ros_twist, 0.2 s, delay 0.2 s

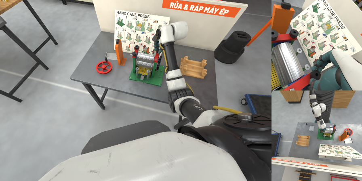R 583 -305 214, 0 0 -100, 100 7 0, 17, tips 15 31 124, 23 62 125, 7 65 125, -10 43 56, -22 42 51. Base. Camera 56 -21 733, 47 -12 -87, -25 -97 0

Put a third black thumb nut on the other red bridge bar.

twist: {linear: {x: 0.002, y: -0.002, z: 0.000}, angular: {x: 0.02, y: -0.02, z: -0.10}}
gripper: {position: 0.003}
thumb: {thumb_x: 0.000, thumb_y: 0.000, thumb_z: 0.000}
index: {index_x: 0.000, index_y: 0.000, index_z: 0.000}
middle: {middle_x: 0.000, middle_y: 0.000, middle_z: 0.000}
ring: {ring_x: 0.000, ring_y: 0.000, ring_z: 0.000}
little: {little_x: 0.000, little_y: 0.000, little_z: 0.000}
cmd_vel: {linear: {x: 0.000, y: 0.000}, angular: {z: 0.00}}
